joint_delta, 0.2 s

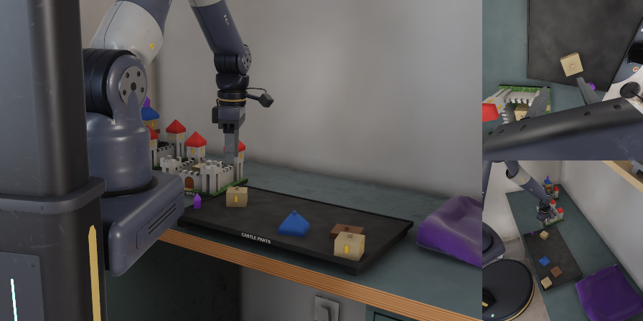R joints 16 43 97 1 41 68, 467 -113 871, 0 1 -100, -100 -10 0, 58. Torso joints 527. Base. Camera -829 -439 1202, 94 22 -25, 23 -97 1

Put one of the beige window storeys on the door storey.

R529515534495453449500 B500500500
